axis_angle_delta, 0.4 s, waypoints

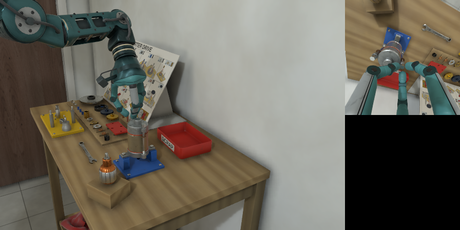R 569 65 159, 8 2 -100, 21 98 4, 15, tips 0 -16 152, 14 8 153, -13 7 152. Base. Camera 187 -659 494, 54 75 -39, 81 -58 2

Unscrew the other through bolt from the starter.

position: 0.1 -0.1 -0.8; rotation: 0.03 0.09 -1.00 19.5; gripper: 0.5; thumb: 0.0 0.6 0.0; index: -0.5 -0.3 0.0; middle: 0.4 -0.2 0.0
base: 0.0 0.0 0.0
